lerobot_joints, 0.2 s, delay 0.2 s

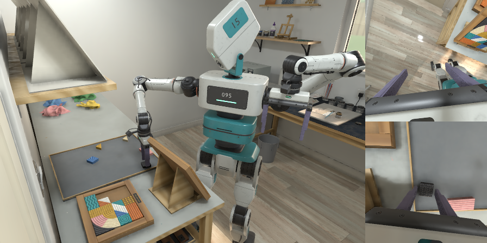R joints 54 87 -80 124 -106 70 80, 306 -386 37, 0 0 -100, -65 -76 0, 59. L joints -11 130 37 114 -46 91 -138, 340 281 382, 0 0 -100, 0 -100 0, 128. Torso joints 396. Base. Camera 1264 307 804, -82 -40 -41, -44 90 1
{"right_j1.pos": 54.0, "right_j2.pos": 87.4, "right_j3.pos": -79.7, "right_j4.pos": 124.3, "right_j5.pos": -106.3, "right_j6.pos": 70.1, "right_j7.pos": 79.8, "right_grip.pos": 46, "left_j1.pos": -11.4, "left_j2.pos": 130.1, "left_j3.pos": 37.4, "left_j4.pos": 114.0, "left_j5.pos": -45.8, "left_j6.pos": 90.8, "left_j7.pos": -138.1, "left_grip.pos": 100, "t1.pos": 396.5, "forward.pos": 0.0, "left.pos": 0.0, "turn_left.pos": 0.0}

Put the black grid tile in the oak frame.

{"right_j1.pos": 53.2, "right_j2.pos": 86.9, "right_j3.pos": -80.2, "right_j4.pos": 123.6, "right_j5.pos": -107.3, "right_j6.pos": 69.0, "right_j7.pos": 80.2, "right_grip.pos": 28, "left_j1.pos": -11.5, "left_j2.pos": 130.1, "left_j3.pos": 37.4, "left_j4.pos": 114.0, "left_j5.pos": -45.8, "left_j6.pos": 90.8, "left_j7.pos": -138.1, "left_grip.pos": 100, "t1.pos": 396.5, "forward.pos": 0.0, "left.pos": 0.0, "turn_left.pos": 0.0}
